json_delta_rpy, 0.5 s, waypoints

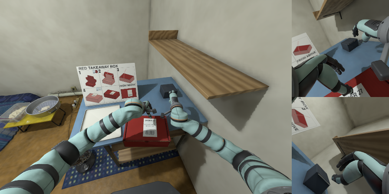R 570 -274 956, 73 -24 -64, 64 -10 76, 21, tips 13 23 105, 18 56 105, 4 56 106. L 502 -125 920, -2 -42 -91, -98 18 -6, 39, tips 11 -2 105, 18 -53 105, 4 -54 105. Base. Head -11 36. Camera 139 -18 1386, 72 -15 -68, -19 -98 2

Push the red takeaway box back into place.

{"right": {"position": {"x": 0.1, "y": 0.6, "z": -0.3}, "rotation": {"roll": -0.1, "pitch": 0.0, "yaw": 0.4}, "thumb": {"thumb_x": 0.1, "thumb_y": 0.0, "thumb_z": 0.0}, "index": {"index_x": -0.2, "index_y": -0.3, "index_z": 0.7}, "middle": {"middle_x": 0.0, "middle_y": -0.1, "middle_z": -0.7}}, "left": {"position": {"x": -102.3, "y": 23.6, "z": 1.0}, "rotation": {"roll": 0.2, "pitch": 1.7, "yaw": -4.4}, "grip": 0.24, "thumb": {"thumb_x": 1.5, "thumb_y": -18.2, "thumb_z": 0.1}, "index": {"index_x": 0.0, "index_y": 1.7, "index_z": -1.3}, "middle": {"middle_x": 0.0, "middle_y": 0.6, "middle_z": -0.2}}, "base": {"forward": -0.4, "left": 0.6, "turn_left": 0.0}}
